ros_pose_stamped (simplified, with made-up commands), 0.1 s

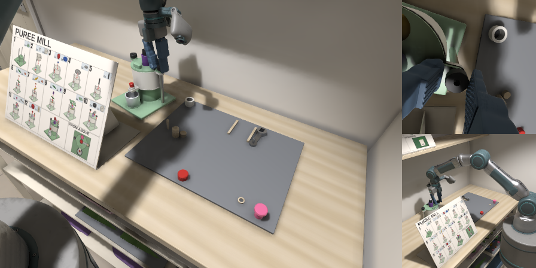R 676 166 160, -1 -17 -99, -7 -98 17, 31. Base. Camera 113 -322 546, 64 36 -68, 54 -84 6
pose: {position: {x: 0.6764, y: 0.1661, z: 0.1597}, orientation: {x: 0.996, y: -0.037, z: -0.003, w: 0.085}}
gripper: {position: 0.0306}
base: {forward: 0.0000, left: 0.0000, turn_left: 0.000}

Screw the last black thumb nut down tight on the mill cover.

pose: {position: {x: 0.6790, y: 0.1675, z: 0.1583}, orientation: {x: 0.993, y: 0.085, z: 0.011, w: 0.086}}
base: {forward: 0.0001, left: 0.0000, turn_left: 0.000}
